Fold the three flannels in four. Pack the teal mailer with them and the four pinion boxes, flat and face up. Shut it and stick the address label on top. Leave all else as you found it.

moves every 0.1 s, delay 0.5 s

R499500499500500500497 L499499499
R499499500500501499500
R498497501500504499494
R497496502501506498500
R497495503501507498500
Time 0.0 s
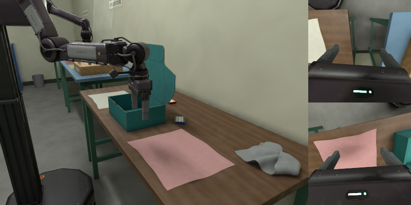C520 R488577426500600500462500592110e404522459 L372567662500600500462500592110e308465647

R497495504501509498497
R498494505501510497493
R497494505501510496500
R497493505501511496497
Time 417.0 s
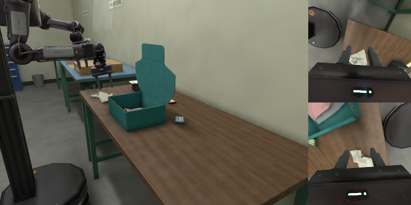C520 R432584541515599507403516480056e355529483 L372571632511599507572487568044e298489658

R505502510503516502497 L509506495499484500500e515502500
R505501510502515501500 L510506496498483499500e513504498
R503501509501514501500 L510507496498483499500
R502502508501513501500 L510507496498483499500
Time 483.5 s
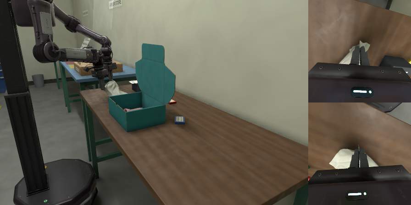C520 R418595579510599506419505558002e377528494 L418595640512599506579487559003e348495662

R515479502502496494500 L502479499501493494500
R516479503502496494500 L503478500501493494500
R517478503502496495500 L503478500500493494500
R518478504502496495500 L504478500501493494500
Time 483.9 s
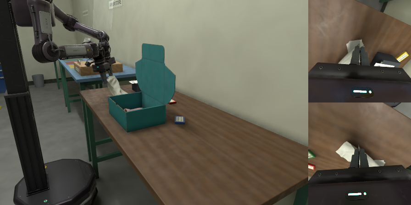C520 R423585579517598509416509554002e377528491 L419585640517598509572481567003e344493666

R518479505502496494500 L504479500501492494500
R519479505501497494500 L504479501501492494500
R519479504502497495500 L503480501501493495500
R517480505502496495500 L504480501500493495500e501493503
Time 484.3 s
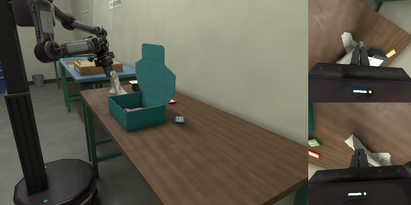C520 R429576580524596513414515549002e380527491 L420576640525596513562474574003e340491668

R516481505501496495500 L503480501500493495500
R517481506501497495500 L504481502501494495500
R516481506501497495500 L505481502500494495500
R517481507501497495500 L506480503499494494500
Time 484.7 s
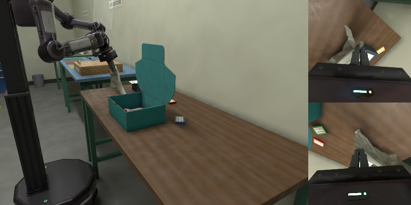C520 R438566582531593517413521545002e383527493 L422567641532593517550468581003e337489670

R518481507501497495500 L507480503499494494500
R517481507501496495500 L508481504500494495500
R516482507501497496500 L508482504500494495500
R516483506501497496500 L507483503500495495500
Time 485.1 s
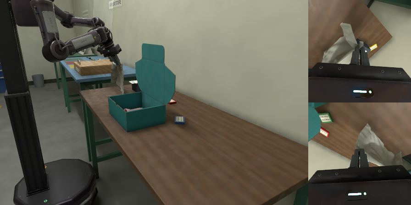C520 R446558585537591520412527540002e386527496 L424558642537591521539465585003e337487671

R514484506500497496500 L506485503499495496500
R511487505500498497500 L505488503499496497500
R509490503500499498500 L504490502500497498500
R504495501500499498500
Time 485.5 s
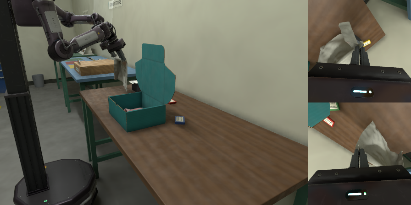C520 R454550588542587524413533536002e390527500 L428550644543587523528463589003e337485672

L500497499500499499500
R499499498
hold
R499499499
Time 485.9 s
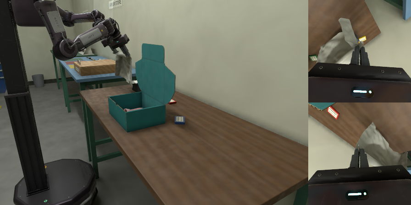C520 R460544591545585525413537533002e394526504 L431544646546585525519463591003e338484672

hold
hold
hold
hold
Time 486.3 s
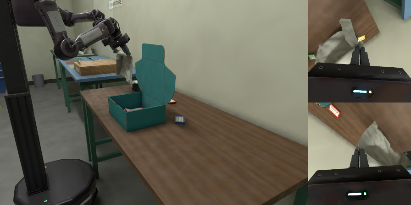C520 R461543591547585526413538532002e395526504 L431543646546585526518463591003e338484672

hold
hold
hold
hold
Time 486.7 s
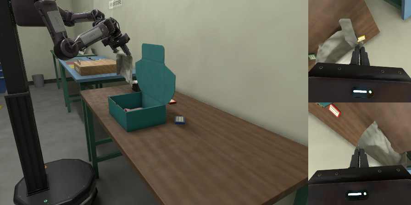C520 R461543592546585526413538532002e395526505 L431543646546585526518463591003e338484672

R499500498500499500500 L498500499501503501500
R499500497499498501500 L497500500503505502500
R499500497498498501500 L497500501504507503500
R499501497498498500500 L496500501504508504500
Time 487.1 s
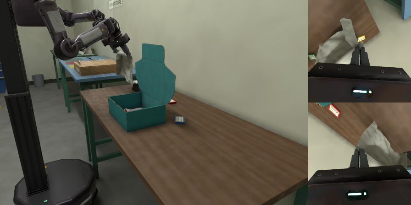C520 R461543591546585526413538533002e395526505 L431543646546585526518463591003e338484672

R500501496498497499500 L496501501504509504500
R500501495497497500500 L496501501504509504500
R499500495497498500500 L496500502504507503500
R499500496498499500500 L496500502503505503500
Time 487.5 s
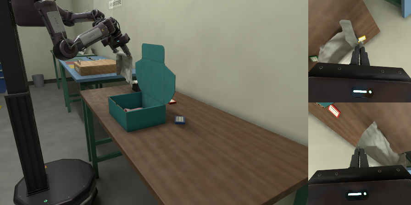C520 R461543591545585526412537530002e394527505 L430543646546585526524461589003e338484673

L497500502502503502500
hold
hold
hold
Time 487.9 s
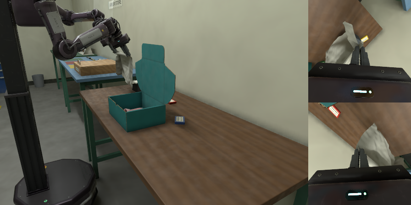C520 R461544590544586525411538525002e392527507 L429544646545586524538458582003e337483673

hold
hold
hold
hold
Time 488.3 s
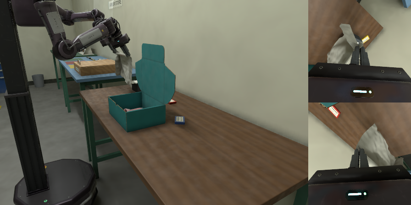C520 R460544590543587525411538524002e392527508 L429544647544587523542457580003e337482673

hold
hold
hold
hold
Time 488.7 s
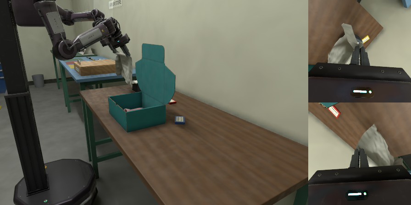C520 R460544590543587525411538524002e392527508 L429544647544587523542457580003e337482673

hold
hold
hold
hold
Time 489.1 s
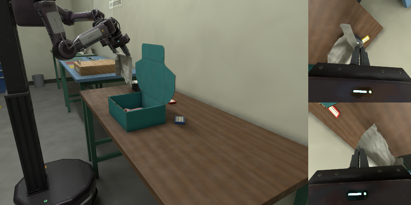C520 R460544590543587525411538524002e392527508 L429544647544587523542457580003e337482673

hold
R500502495 L497502500500498500500
R499505494 L496505499
R498507494500501500500 L496507497500497500500
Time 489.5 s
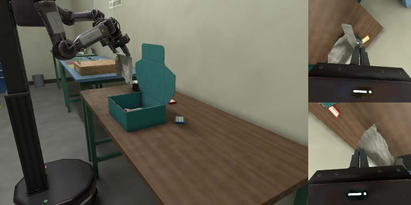C520 R460544590543587525411538524002e392527508 L429544647544587523542457580003e337482673

R498508493500502500500 L495509496500496500500
R497509493500502500500 L495510496499496499500
R496509493 L495510496499497499500
R496509492500501500500 L494509495500497500500
R496508492500502500500 L494508494500498500500
R496507492 L494507495500499500500
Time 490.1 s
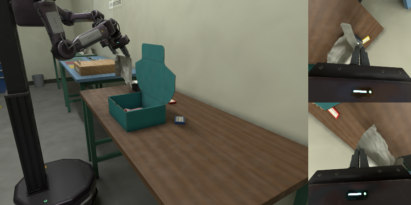C520 R460546589543587525411538524002e392527505 L429546646544587523539458582003e337483673

R495506492 L494506495
R494505492500500500500 L493505494500499501500e503500499
R494504491 L492504493
R494504490 L492503493
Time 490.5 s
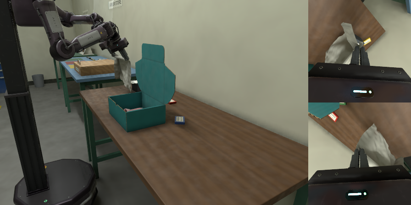C520 R458550587543587524411537526002e392527500 L427550643544587524535459584003e336486672

R493504490 L491504493
R492504490499501501500 L490505493
R492504490 L490505493
R491506491e502498491 L490505493
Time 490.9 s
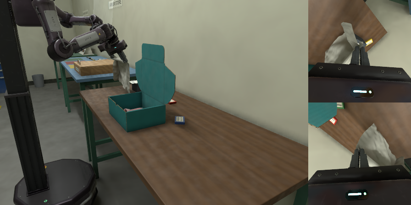C520 R456553585543587524411537527002e391526496 L425553641543587523535460585003e336486672

R491506491e504496489 L489506493500500501500
R491508490e502495488 L489508493
R490510490499500501500e502495487 L489510493500499501500
R489512489e504494486 L488512492
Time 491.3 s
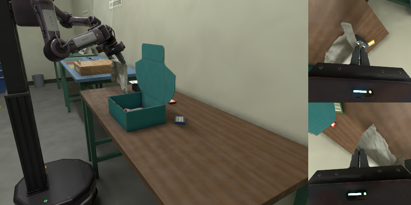C520 R453555581543587524411536527002e389526492 L422555637543587523535460585003e335487672

R489513490 L487514492500500501500
R489516489 L487516492
R488517490499500501500 L486517492
R488518490 L486518492500499501500
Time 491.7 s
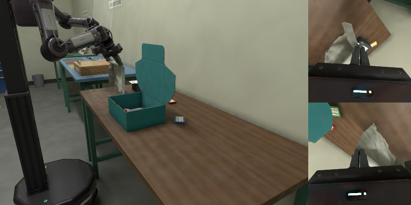C520 R449558578542587524411536527002e389525486 L418558634543587523535461585003e333489671

R487519489 L486519492
R487520489499501501500 L485521492500500502500
R487521489 L485521492
R487521489 L485520492e499500500
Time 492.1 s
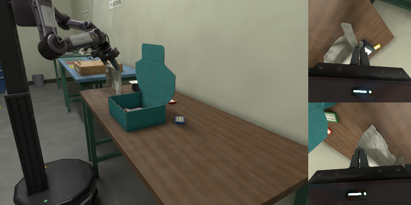C520 R444564574541588523410535527002e392521478 L413564630542588522536462585003e331491671

R487520489499500501500 L485520493500499501500
R487520489 L486519493
R487519490 L485519493500500501500
R487519490499500500500 L485520493499500501500
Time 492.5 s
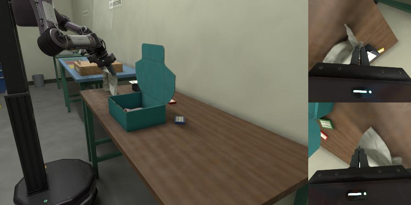C520 R438572571540589522410534526002e396516471 L407573627540589522536463585003e328493670

R487520489499500501500 L485521493499500501500
R486522489499500501500 L484522492500500502500
R485523489499501501500 L483522491
R484523489498501501500 L482523491500500502500
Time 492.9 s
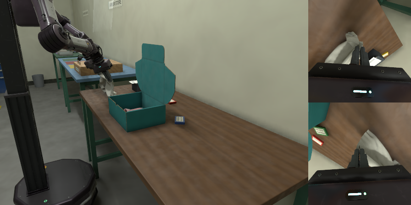C520 R433581567538590522409532526002e400512468 L402581623539589522536464586003e328494670

R484524488498500501500 L482524492499499502500e507505495
R484524489499500501500 L482524491e507506495
R485523489499500501500 L484523492500500501500e505508494
R485521489499500501500 L484521493500500502500e504508493
